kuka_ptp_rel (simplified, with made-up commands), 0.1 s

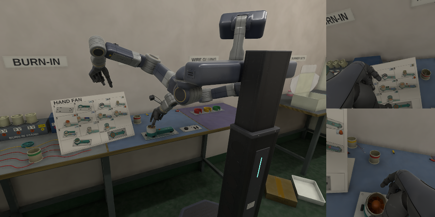R joints -30 71 -81 74 26 -90 124, 389 273 92, 10 41 -90, 97 -26 -1, 47, tips 15 4 125, 15 89 126, 6 44 74, -10 40 66, -21 39 59. L joints 20 112 75 80 -65 -115 -58, 396 523 358, 15 -34 -93, -91 -41 0, 37, tips 15 -11 124, 15 -82 126, 7 -44 74, -10 -40 66, -21 -39 60. Torso joints 536. Base. Camera -554 615 533, 86 -39 -32, -40 -91 1

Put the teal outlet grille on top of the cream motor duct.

R: PTP_REL {A1 -0.20, A2 0.03, A3 0.02, A4 -0.28, A5 0.02, A6 0.05, A7 -0.04}
R: GRIP(47.2)
L: PTP_REL {A1 0.24, A2 -0.05, A3 0.17, A4 -0.21, A5 0.08, A6 0.05, A7 0.01}
L: GRIP(37.1)
SET_base({forward -0.1, left 2.7, turn_left 0.00})
